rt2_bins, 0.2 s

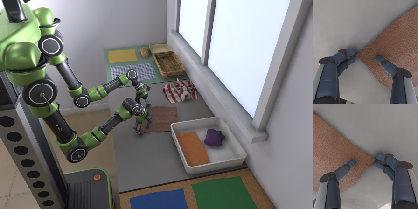R 503 -7 19, 5 3 -100, -81 -58 -5, 46, tips 0 -32 145, 12 32 147, -12 31 147. L 539 205 19, 3 -4 -100, 58 -81 5, 47, tips 0 32 145, 12 -32 147, -12 -32 147. Base. Camera 343 -1030 975, 18 78 -60, 97 -23 -1

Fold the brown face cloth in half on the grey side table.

0 131 130 128 128 128 128 180 128 131 128 128 127 128 128 125 128 130 126 128 128 128 128 180 128 125 128 128 131 128 128 130 128 128 128 128
